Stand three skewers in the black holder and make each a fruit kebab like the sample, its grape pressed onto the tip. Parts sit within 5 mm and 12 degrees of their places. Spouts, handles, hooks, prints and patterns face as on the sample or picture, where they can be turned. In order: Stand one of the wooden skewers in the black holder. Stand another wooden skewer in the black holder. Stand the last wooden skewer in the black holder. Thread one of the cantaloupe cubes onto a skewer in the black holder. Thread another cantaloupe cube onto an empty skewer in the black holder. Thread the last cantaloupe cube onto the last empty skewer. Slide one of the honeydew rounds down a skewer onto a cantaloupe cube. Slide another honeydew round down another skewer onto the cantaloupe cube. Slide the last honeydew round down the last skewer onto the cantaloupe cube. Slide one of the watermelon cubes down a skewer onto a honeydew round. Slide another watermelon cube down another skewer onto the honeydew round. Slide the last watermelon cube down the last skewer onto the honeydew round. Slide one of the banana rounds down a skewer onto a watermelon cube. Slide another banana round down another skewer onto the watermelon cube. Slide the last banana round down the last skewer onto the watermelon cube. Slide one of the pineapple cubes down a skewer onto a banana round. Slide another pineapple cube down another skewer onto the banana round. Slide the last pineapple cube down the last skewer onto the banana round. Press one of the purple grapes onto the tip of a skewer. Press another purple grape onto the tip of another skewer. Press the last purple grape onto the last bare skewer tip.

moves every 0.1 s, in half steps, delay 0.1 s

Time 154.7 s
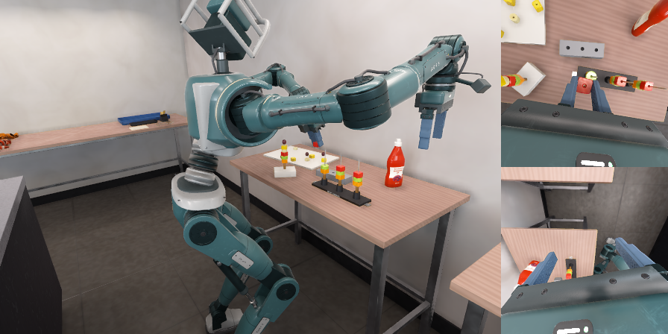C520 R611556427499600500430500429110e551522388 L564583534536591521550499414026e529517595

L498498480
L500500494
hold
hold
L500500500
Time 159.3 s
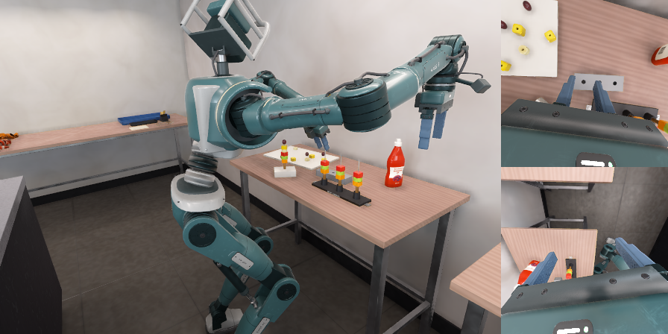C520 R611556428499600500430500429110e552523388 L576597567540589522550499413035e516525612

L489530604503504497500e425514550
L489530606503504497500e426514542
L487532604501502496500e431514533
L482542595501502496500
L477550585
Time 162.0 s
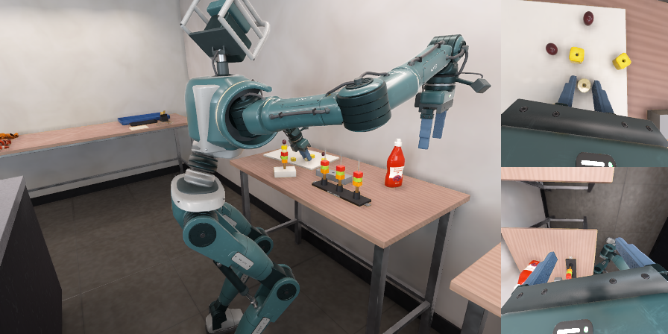C520 R611556428500600500430500429110e552523388 L568624610545587522546499411028e486537628

L500500500500500500497
hold
L500500500500500500497
hold
hold
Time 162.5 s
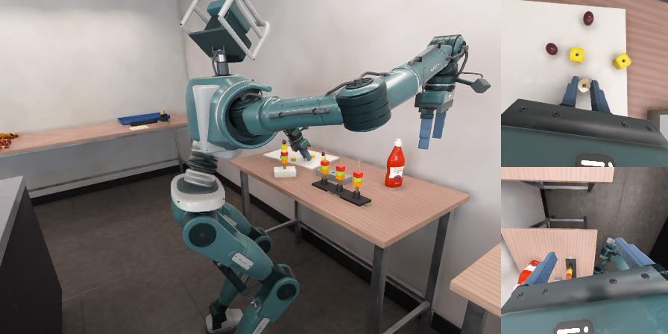C520 R611556428500600500430500429110e552523388 L568624610545587522546499411023e486537628

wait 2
L500496500
L500488500
L502474494
L507460486
L516448467
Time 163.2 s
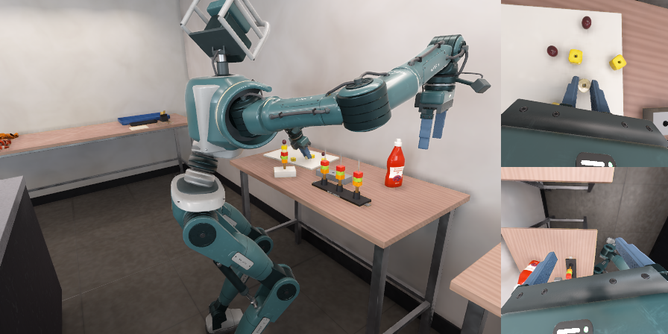C520 R611556428499600500430500429110e552523388 L568620609545587522546499411023e486536628

L523440447
L527438429502498501500e548472483
L528442419e558470478
L524448411500498500500e560476474
L518456405e564478467
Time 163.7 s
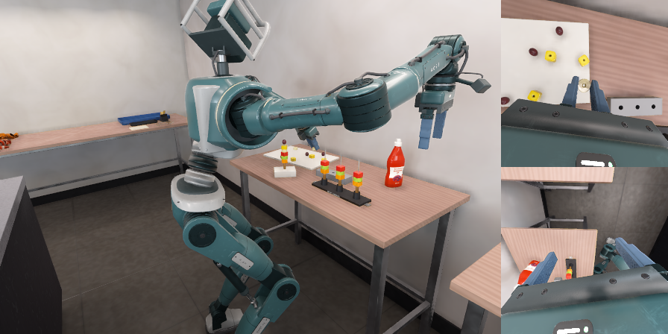C520 R611556428500600500430500429110e552523388 L575603592545586523547499411023e495530625

L513464401500498500500e569480460
L512468398500498500500e575484450
L510472398500498500500e571484446
L508474397500498500500e573488436
L508474397500496500500e567484434
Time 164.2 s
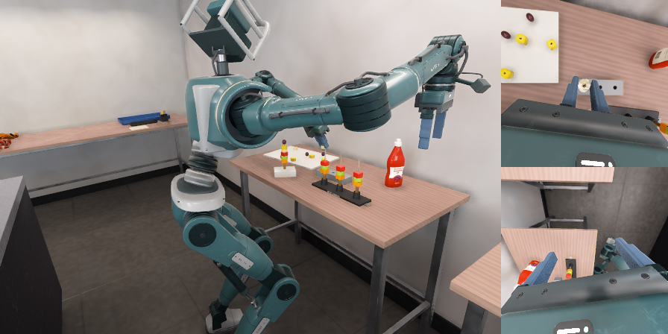C520 R611556428499600500430500429110e552523388 L578594564544586524548499412023e514524613

L506474396
L508472397
L510470398500498500500
L508472397
L508472397498498499500e541488413
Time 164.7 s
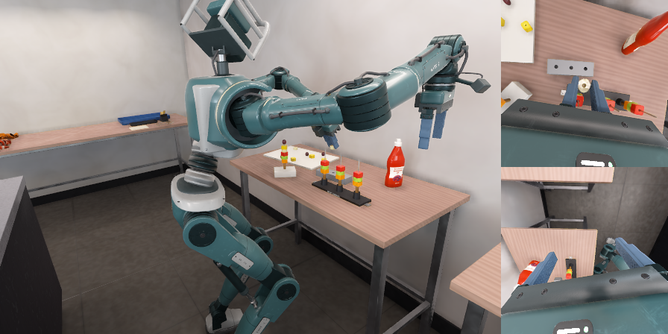C520 R611556428499600500430500429110e552522388 L581586535543587525551500414023e532521592

L511476396498498499500e535486406
L511482396500498500500
L511492396
L511498400
L511500415
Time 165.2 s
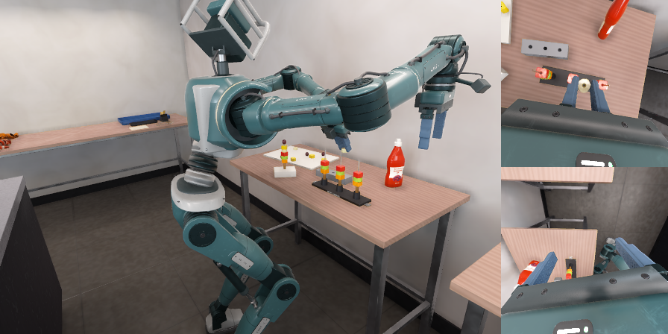C520 R611556428499600500430500429110e552523388 L584582506542587525552500415023e541519566

L508502435
L503502461
L502500482498500499500
L503500492
L501500498
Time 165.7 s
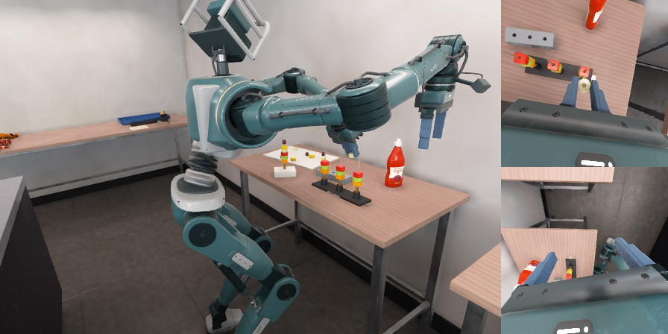C520 R611556428500600500430500429110e552522388 L585582493542587525552499415023e543522551

hold
hold
hold
L505500504
L511500506
L523502514
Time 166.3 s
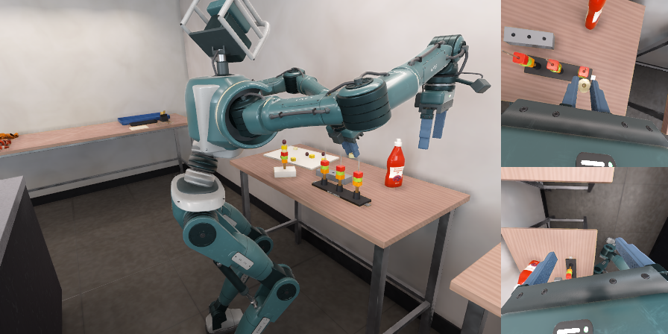C520 R611556428500600500430500429110e552522388 L586582493543587525552499415023e543522551

L533504520
L531508519500498500500
L523510514
L514514509
L505516504
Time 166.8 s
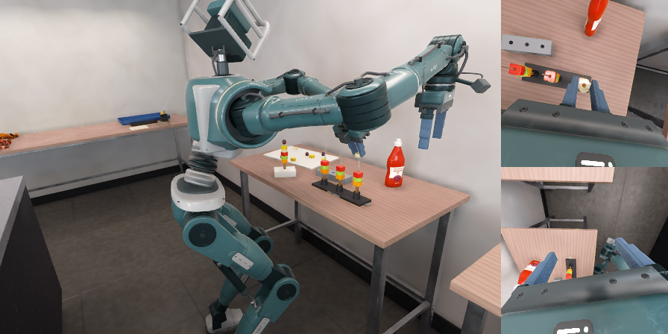C520 R611556428499600500430500429110e552523388 L593583498542587525553499415023e543523553

L502518501
L501518498
L500514500
L500508500
L500504500
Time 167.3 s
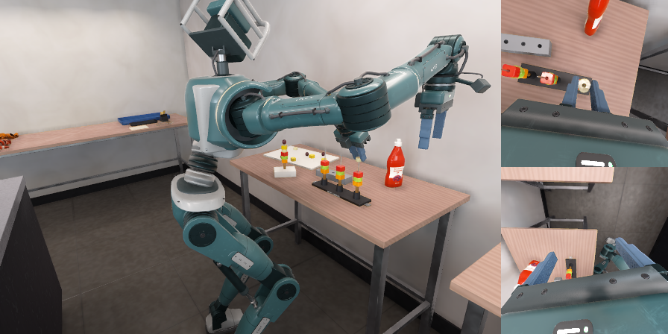C520 R611556428500600500430500429110e552522388 L593588498542587525553499415023e543525553

L498502499
hold
hold
L502504501
L502510501
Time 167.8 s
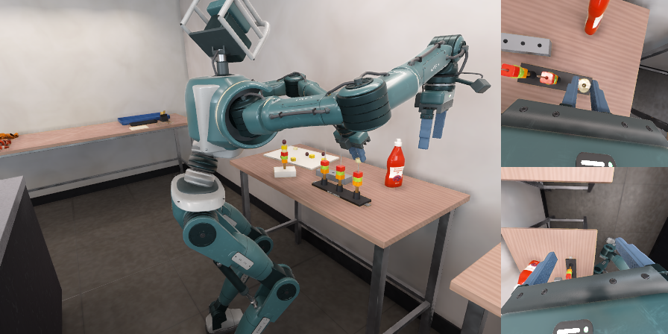C520 R611556428500600500430500429110e552523388 L593588498542587525553499415023e543526553

L500522500
L500534500
L500540500
L500540500
L500526500
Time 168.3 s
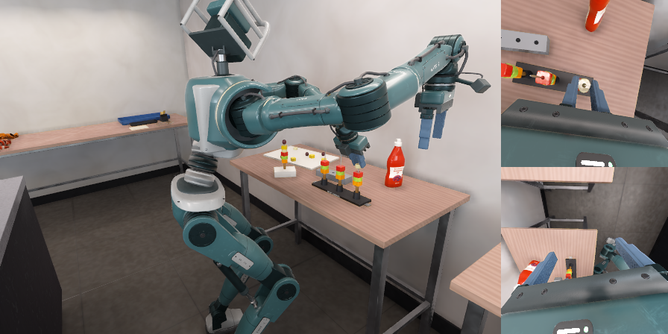C520 R611556428500600500430500429110e552522388 L593595498542587525553499415023e544529552

L500514500
hold
hold
hold
L500502500500500500514
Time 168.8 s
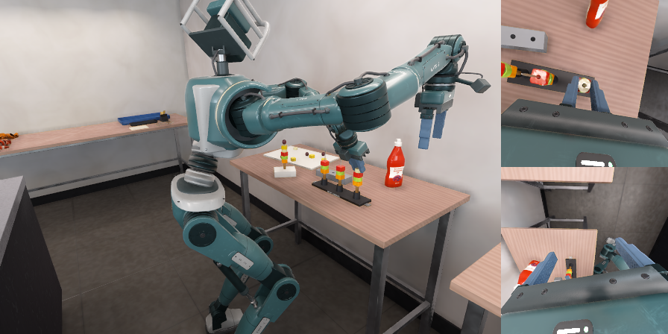C520 R611556428500600500430500429110e552522388 L594599498543587525553499415023e544531552

L500500500
hold
hold
L498494499
L494488498
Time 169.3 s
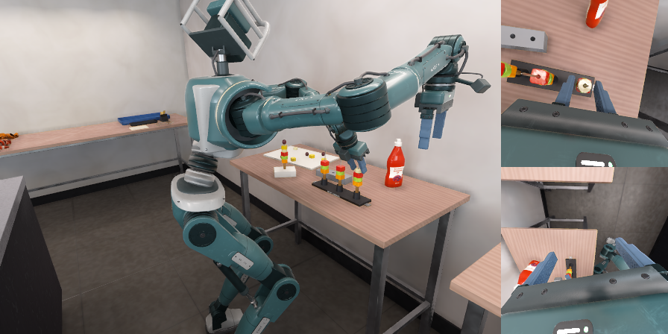C520 R611556428499600500430500429110e552523388 L593599498543587525553499415037e544531552

L485472495
L477456492
L473446505
L473446524
L477460553499502502500
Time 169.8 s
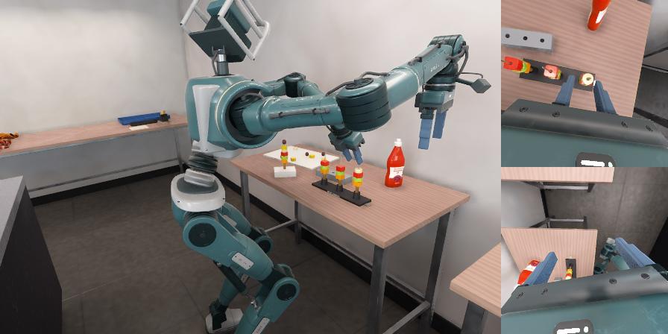C520 R611556428499600500430500429110e552522388 L588588498543587525553499415037e543526554

L484478577
L489494593
L494506602501500503500
L496514604e470494591
L496518604499502502500e465498589
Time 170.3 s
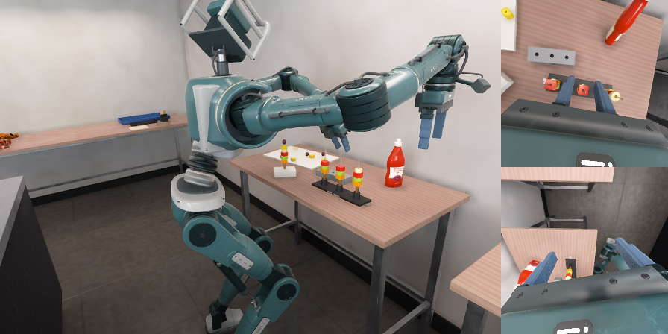C520 R611556428499600500430500429110e552523388 L584585522542587524552499414037e539521576

L494520604e458504589
L492522603499500502500e454508584
L492520601499502502500e450510578
L491520600499502502500e445510574
L488522602e440510570
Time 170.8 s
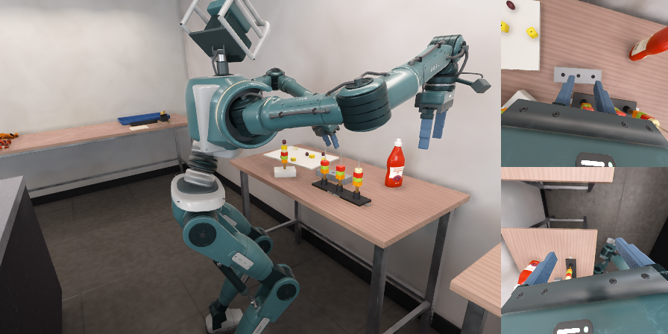C520 R611556428499600500430500429110e552522388 L582590550542588523550499413037e527522600

L488522602499502502500e435512566
L488522602e433510559
L486524601499502502500
L482524600
L480526601499500502500
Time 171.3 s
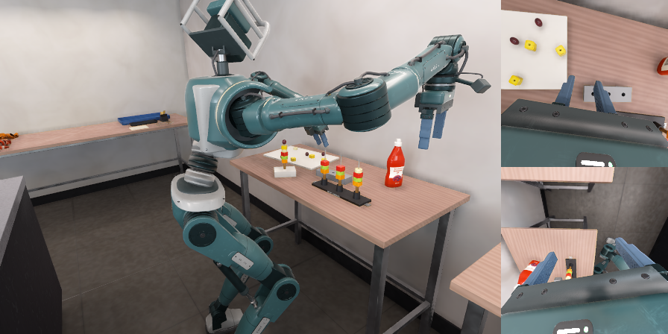C520 R611556428499600500430500429110e552523388 L578596579541589522549499413037e508525617

L478524600499500502500
L478522600499502502500e430510531
L478522600e437508523
L478524600499502502500e438510519
L480524601e449512514
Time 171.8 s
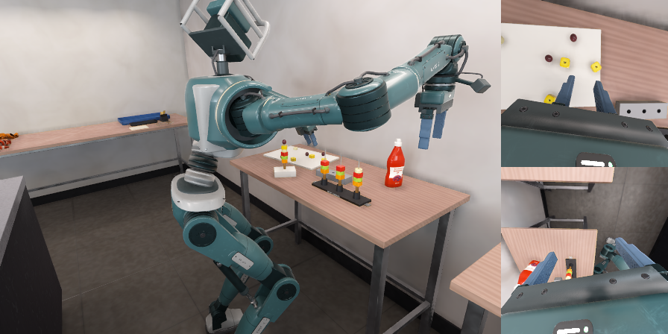C520 R611556428499600500430500429110e551522388 L572603607540589520548499412037e488529627

L480522601
L479522598499502502500
L479524598
L480524601
L478524600
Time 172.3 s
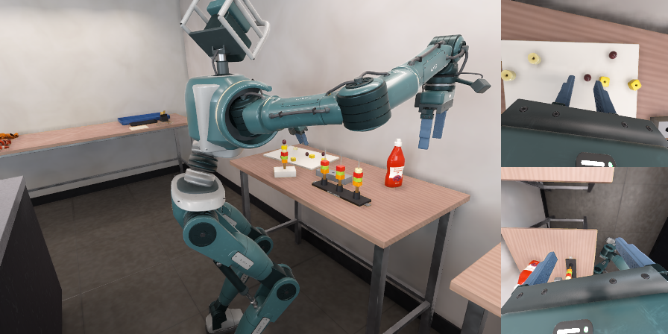C520 R611556428499600500430500429110e552522388 L566610635539590519546499411037e475533630

L479524597501500503500
L481524591
L486522578500502500500
L488520559
L495514534
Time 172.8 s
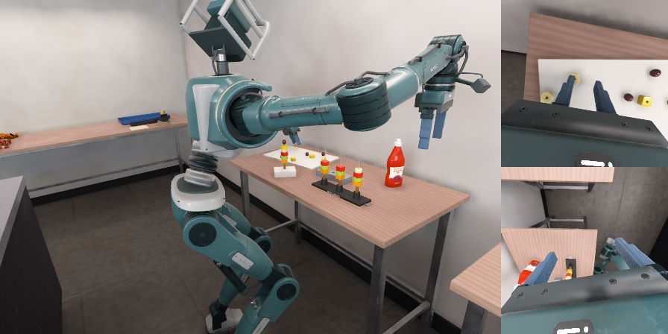C520 R611556428500600500430500429110e552522388 L561616659539590519546499411037e473536630

L499508516
Le506494500
hold
hold
hold
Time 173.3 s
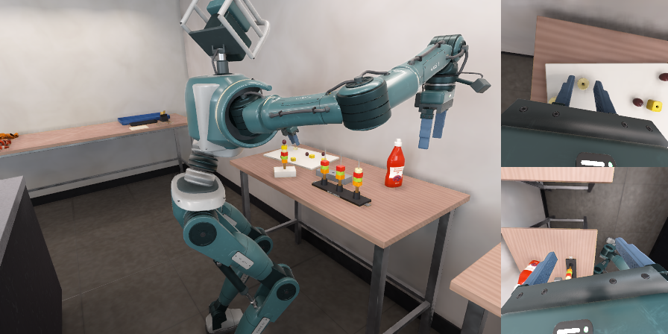C520 R611556428500600500430500429110e551522388 L560618662539590519546499411037e475536630

hold
L498504499
L498510499
L498522499
L500530500
L501524498
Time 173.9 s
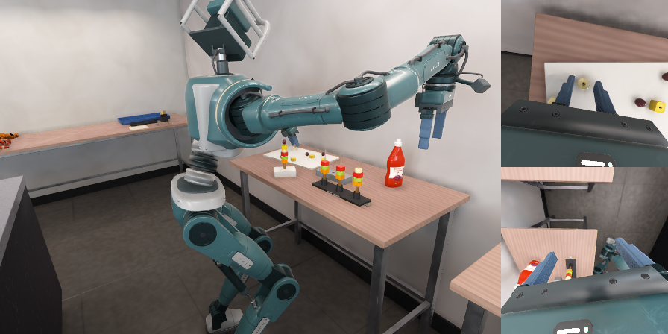C520 R611556428500600500430500429110e551522388 L560620662539590519546499411037e475537630

L500514500
hold
L500502500
L501500498500500500497
hold
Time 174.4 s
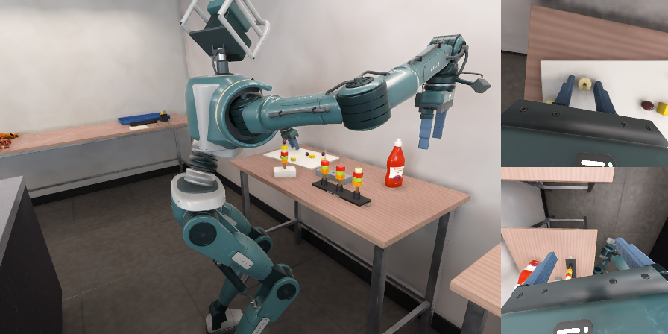C520 R611556428500600500430500429110e551522388 L560624662539590519546499411037e477538629

hold
L499500502500500500497
hold
L500500500500500500497
hold
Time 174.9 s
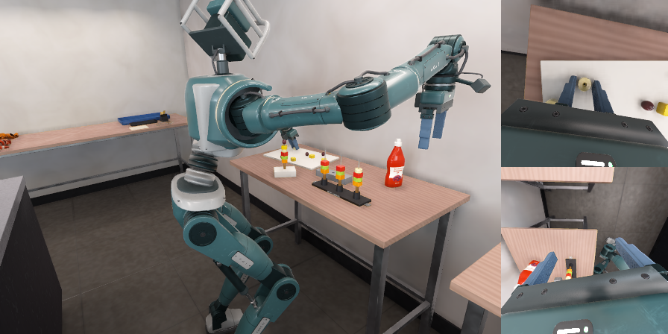C520 R611556428500600500430500429110e551522388 L560624662539590519546499411031e477538629

L500500500500500500497
hold
L500500500500500500497
hold
hold
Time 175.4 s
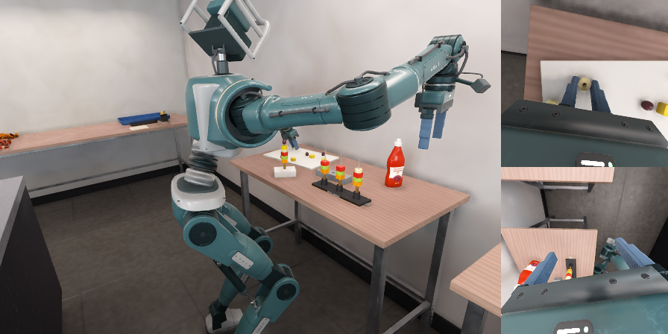C520 R611556428500600500430500429110e551522388 L560624662539590519546499411023e477538629

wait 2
L500496500
L500490500
L501482496
L502476488
L503474467
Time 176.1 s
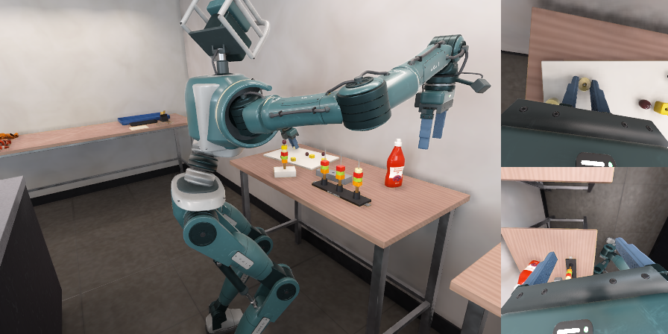C520 R611556428499600500430500429110e551522388 L560622662539590519546499411023e476537630

L504472444
L507470424
L511468408500498500500
L509466401
Re498500499 L509466400e506486500
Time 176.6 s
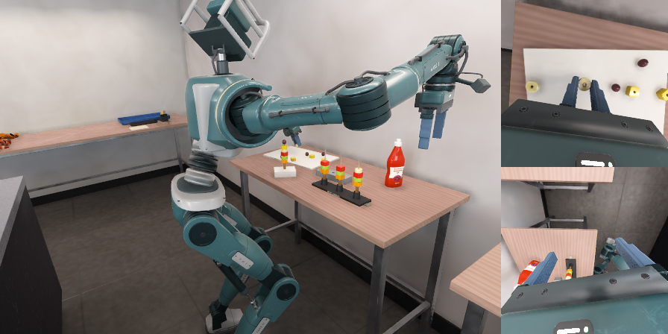C520 R611556428499600500430500429110e551522388 L562614645539590519546499411023e472534630

L509468400e518484498
L509468400500498500500e522484497
L508468399
L508470397497498501500
L510470398497498501500
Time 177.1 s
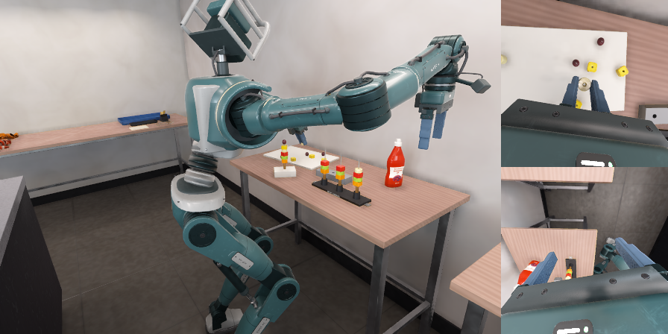C520 R611556428499600500430500429110e551522388 L564605617538590520547500412023e476531630

L510470398500498500500
L509470400500498500500e561480483
L509470400e567476477
L509470400500498500500e574476469
L509470400e576478463
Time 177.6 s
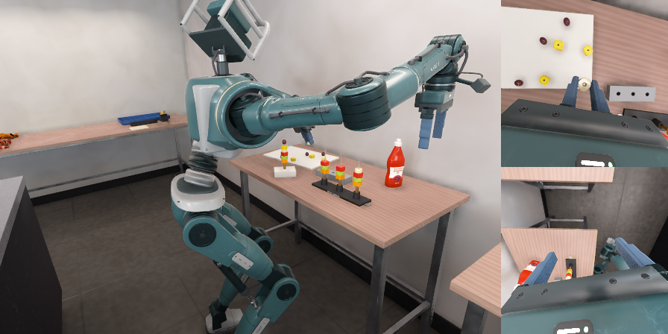C520 R611556428500600500430500429110e551522388 L567596589538590520549499413023e492526625

L509470400499498502500e576478457
L509472401e574478452
L509472401498498499500e573478443
L509472400
L510476398500498500500
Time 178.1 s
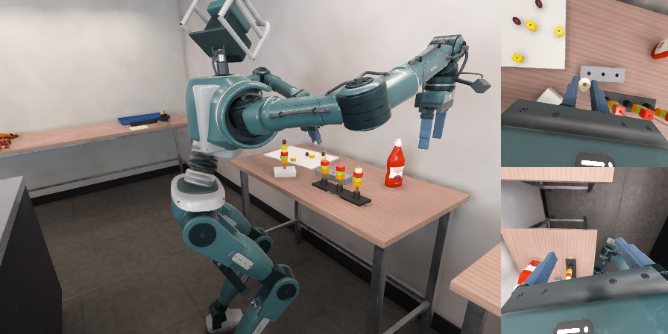C520 R611556428499600500430500429110e551522388 L570588561537591521551499414023e513520613

L511478396
L511482396500498500500e561484415
L509486395
L510492398
L509498401
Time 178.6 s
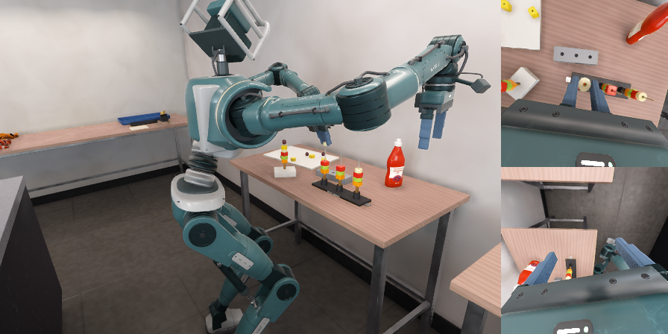C520 R611556428499600500430500429110e551522388 L572582532536591522552500415023e532516590

L507500418
L506500434498500499500
L503500461
L502500482
L502500494
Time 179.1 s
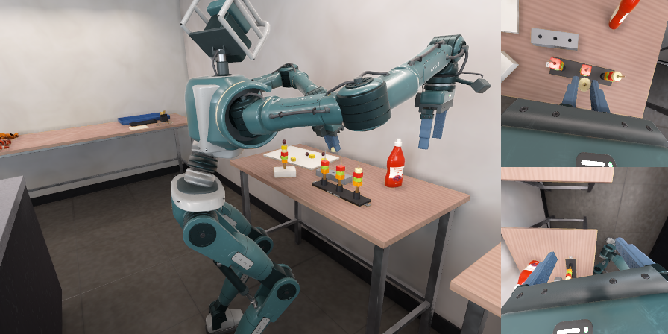C520 R611556428500600500430500429110e551522388 L574582512536591521552499415023e539517572

hold
hold
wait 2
L504500501
L511500506
L523502514
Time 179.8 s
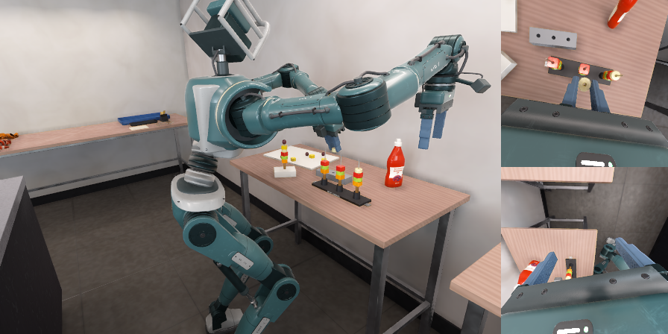C520 R611556428499600500430500429110e551522388 L575582511536591521552499415023e540517571

L533504522
L531508519
L523512514
L512516508
L506516502
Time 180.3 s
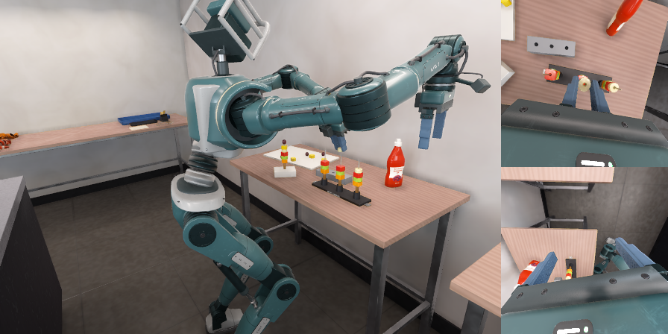C520 R611556428499600500430500429110e551522388 L582584515536591521552499415023e539519574

L500518500
L498522499
L498530499
L500538500
L500544500e505518491
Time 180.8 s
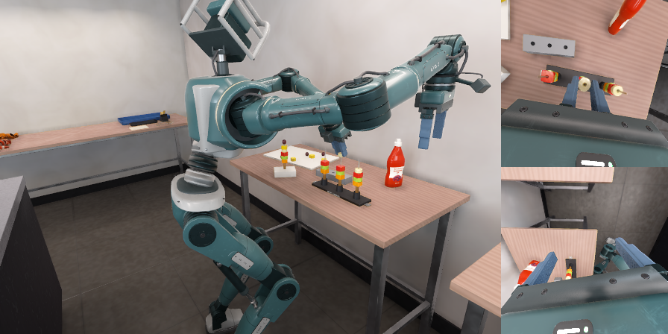C520 R611556428500600500430500429110e551522388 L582590516536591521552499415023e540522574

L500546500e505520493
L500532500e503516497
L500518500e502506494
Le501502498
L500504500499500502496
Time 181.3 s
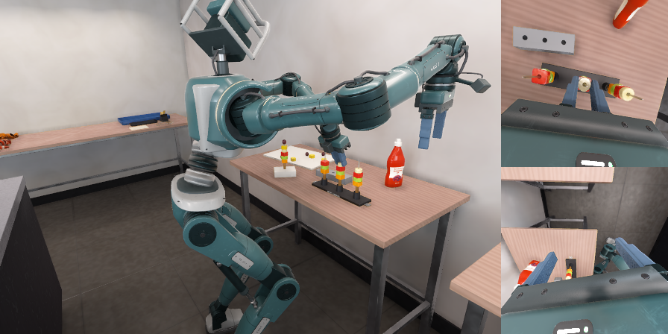C520 R611556428500600500430500429110e551522388 L582599516537591521552499415023e541526572

L500504500499500502509
hold
hold
L499502502
hold
hold
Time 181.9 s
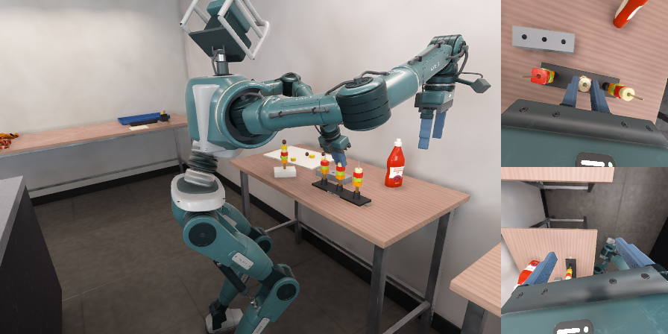C520 R611556428500600500430500429110e551522388 L582599516536591521552499415023e541527572

hold
L500502500502500501514
hold
L502498501
hold
hold
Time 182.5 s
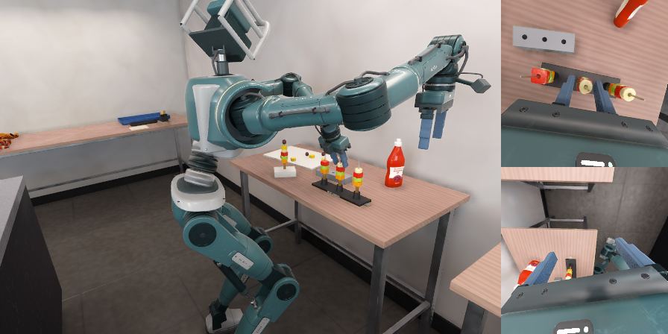C520 R611556428499600500430500429110e551522388 L582599516536591522552500415037e541527572

hold
L498496499
L496492499
L491480497
L484462492
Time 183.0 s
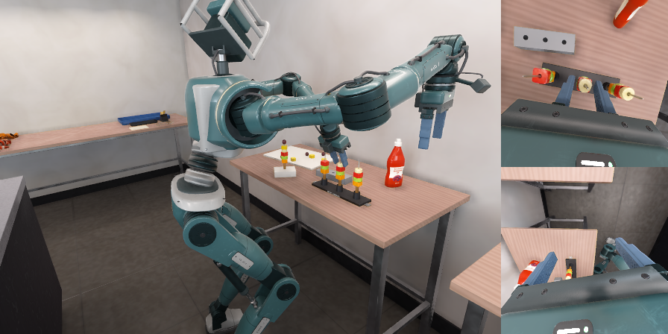C520 R611556428500600500430500429110e551522388 L582598516536591522552500415037e541526572

L475448498
L469440515
L465448539
L467464565
L471484585
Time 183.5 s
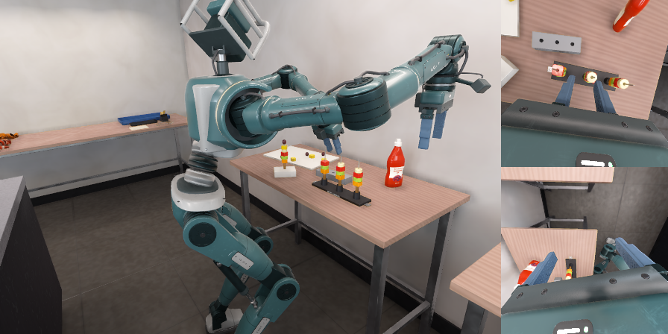C520 R611556428499600500430500429110e551522388 L575585519536591521552499415037e538518578

L475500597500502500500
L477510602e443498590
L479516603e436500588
L480518601
L482520602500502500500
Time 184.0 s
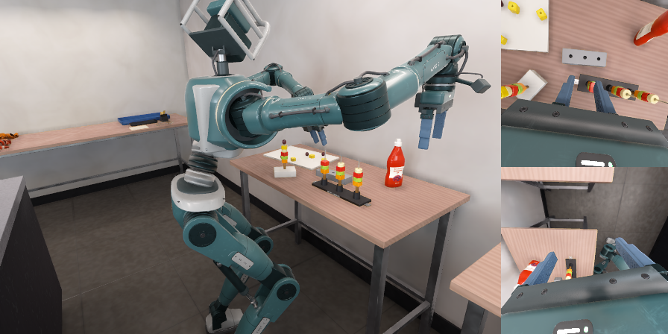C520 R611556428499600500430500429110e551522388 L568585545537591521551499414037e523517602

L482522602
L482522602502502501500
L482522600e413514556
L482524600
L482526602500502500500
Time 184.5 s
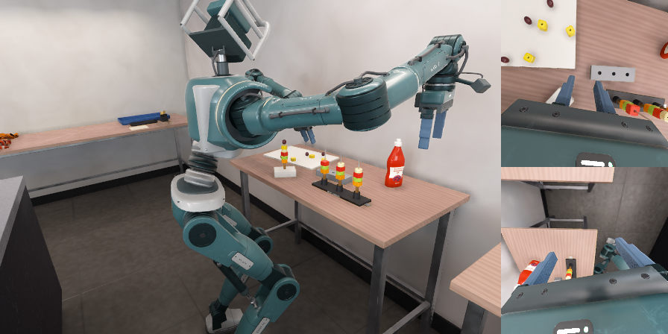C520 R611556428499600501430500429110e551522388 L562591573537590521550499413037e500522621

L482526602
L482526602
L482528600500502500500
L480530599e425516510
L480530599502502501500e437510506
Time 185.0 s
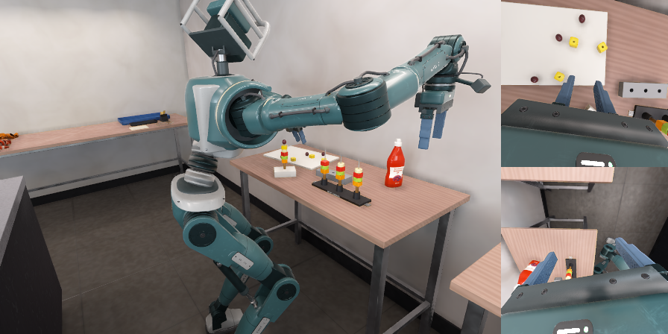C520 R611556428499600500430500429110e551522388 L557598601538590520548499413037e475530630

L481526597
L480528599500502500500
L480528601
L480526601
L480526599
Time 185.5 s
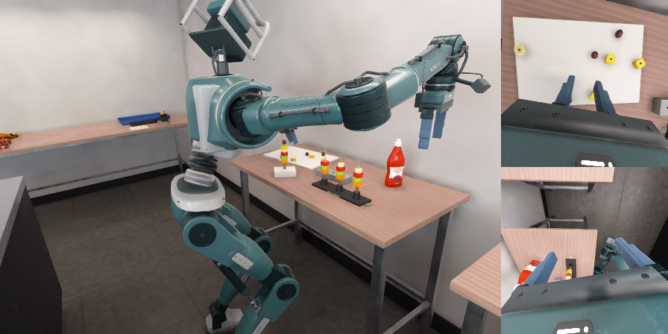C520 R611556428500600500430500429110e551522388 L551606629538590519547499412037e460534630

L480526599502502501500
L480526599
L480528595500502500500
L481526585
L487524568
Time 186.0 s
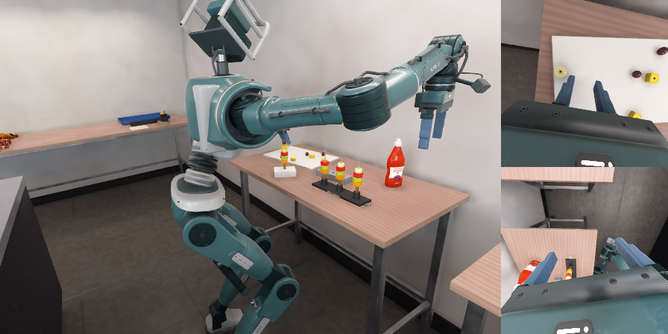C520 R611556428500600500430500429110e551522388 L545613656538590519546499411037e457536630

L491518545
L494512523
L499506510
hold
hold
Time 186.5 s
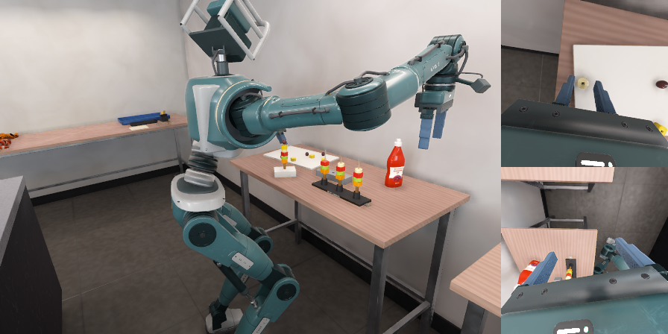C520 R611556428500600500430500429110e551522388 L543618668539590519546499411037e459536630

hold
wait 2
L500504500
L500510500
L501522498
L501530498
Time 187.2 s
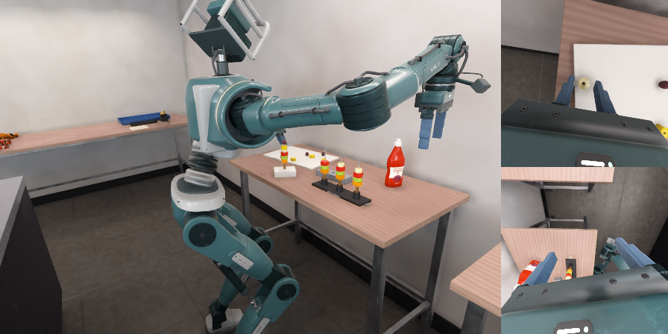C520 R611556428500600500430500429110e551522388 L543619668538590519546499411037e460536630

L500524500
L500514500
hold
hold
L500500500500500500497
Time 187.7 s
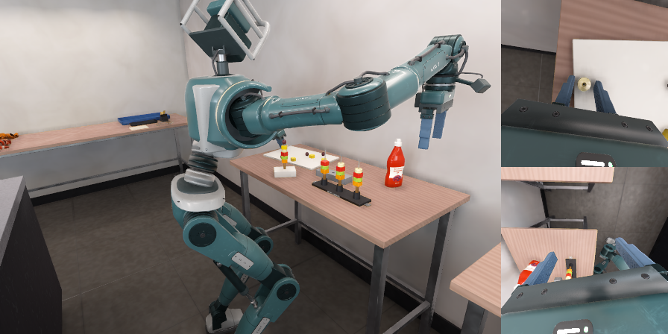C520 R611556428500600500430500429110e551522388 L543624667538590519546499411037e462537630

L500500500500500500496
hold
L500500500500500500497
hold
L500500500500500500497
